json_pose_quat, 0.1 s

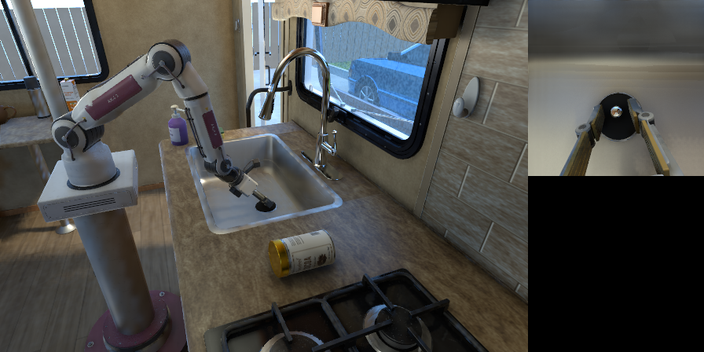R 595 -131 33, 62 17 -77, 27 -96 0, 42. Camera 272 -1088 713, 28 82 -49, 94 -33 -2
{"arm": {"position": [0.595, -0.131, 0.033], "rotation": [0.046, -0.931, -0.130, -0.339], "gripper": 0.042}}

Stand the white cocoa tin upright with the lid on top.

{"arm": {"position": [0.588, -0.143, 0.062], "rotation": [0.044, -0.931, -0.126, -0.339], "gripper": 0.045}}
